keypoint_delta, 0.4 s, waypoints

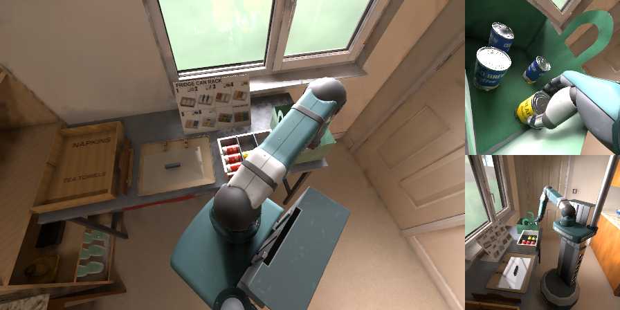R 397 866 581, 0 100 0, 68 0 73, 49, tips 15 14 125, 21 78 126, 4 78 126. Base. Head -52 58. Camera 1742, 0 85 53, 100 0 0

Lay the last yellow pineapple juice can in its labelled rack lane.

R500470500513500513487500487t503540488i500473493m500483496 B500500500 E502500
